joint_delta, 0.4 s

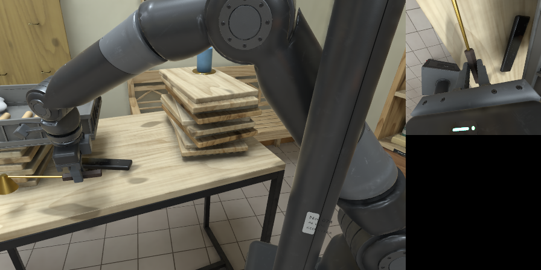R joints -101 33 -12 88 -7 52 151, 72 654 950, 20 14 -97, 81 54 24, 19. Camera -355 208 1351, 85 25 -46, 30 -95 3

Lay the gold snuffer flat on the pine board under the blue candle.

R507420493549492526480481
